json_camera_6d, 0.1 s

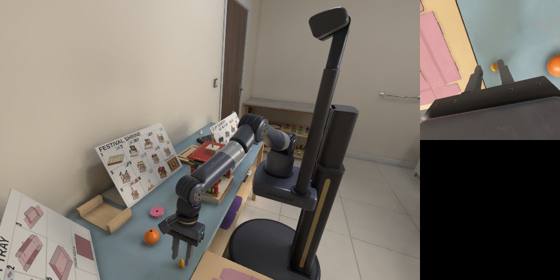R -89 363 608, -14 98 15, -91 -19 37, 36. Base. Camera 632, 3 -92 -39
{"arm": {"position": [-0.089, 0.363, 0.608], "rotation": [-0.394, 0.083, -0.915, -0.908, -0.191, 0.374], "gripper": 0.036}, "base": [0.000, 0.000, 0.000]}

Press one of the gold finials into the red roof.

{"arm": {"position": [-0.090, 0.367, 0.616], "rotation": [-0.394, 0.083, -0.915, -0.908, -0.191, 0.374], "gripper": 0.036}, "base": [0.000, 0.000, 0.000]}
